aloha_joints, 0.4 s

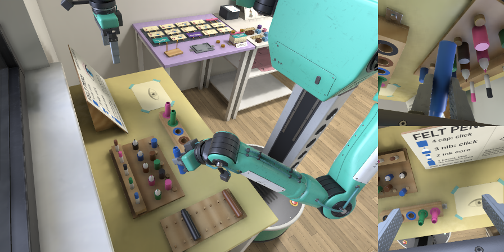R joints 95 53 -86 90 93 -97 41, 634 -355 343, 0 0 -100, -8 -100 0, 110. L joints 24 12 -35 104 42 -79 148, 561 -23 109, 24 -59 -77, 96 27 9, 22. Torso joints 662. Base. Camera 812 344 733, -41 -55 -72, -85 53 8
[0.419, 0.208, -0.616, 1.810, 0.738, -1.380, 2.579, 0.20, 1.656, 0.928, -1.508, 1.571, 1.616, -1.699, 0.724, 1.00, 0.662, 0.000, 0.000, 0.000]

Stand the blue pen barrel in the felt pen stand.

[0.238, 0.150, -0.567, 1.877, 0.752, -1.118, 2.554, 0.00, 1.656, 0.928, -1.509, 1.570, 1.616, -1.699, 0.724, 1.00, 0.662, 0.000, 0.000, 0.000]
